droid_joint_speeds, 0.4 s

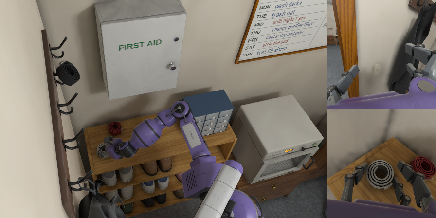R joints -42 96 45 113 -140 60 97, 473 -641 44, 42 -58 -69, -81 -59 0, 82. L joints 43 74 61 134 -83 76 44, 428 267 498, 84 -53 -7, -48 -81 35, 128. Torso joints 429. Camera 525 312 1601, -23 -57 -78, -95 30 7

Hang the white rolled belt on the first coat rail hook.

[0.03, -0.15, 0.44, 0.07, 0.27, 0.28, -0.40, 0.44, 0.00, 0.00, 0.00, 0.00, 0.00, 0.00, 0.00, 0.00, 0.001]
